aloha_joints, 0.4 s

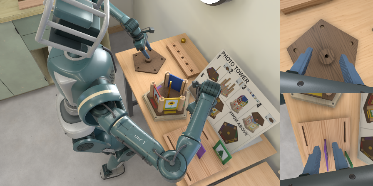R joints 96 68 -87 109 -83 98 -55, 412 -324 194, -4 1 -100, 99 12 -3, 26. L joints 88 68 -105 127 -118 53 35, 424 211 78, 39 -25 -89, -55 -84 -1, 59. Torso joints 371. Base. Camera 24 -649 1052, 20 52 -83, 93 -38 -1
[1.531, 1.180, -1.840, 2.223, -2.053, 0.931, 0.612, 0.54, 1.681, 1.186, -1.523, 1.903, -1.446, 1.717, -0.965, 0.23, 0.371, 0.000, 0.000, 0.000]

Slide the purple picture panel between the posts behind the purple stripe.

[1.531, 1.180, -1.840, 2.223, -2.054, 0.931, 0.611, 0.54, 1.606, 1.341, -1.541, 1.848, -1.512, 1.667, -1.076, 0.23, 0.371, 0.000, 0.000, 0.000]
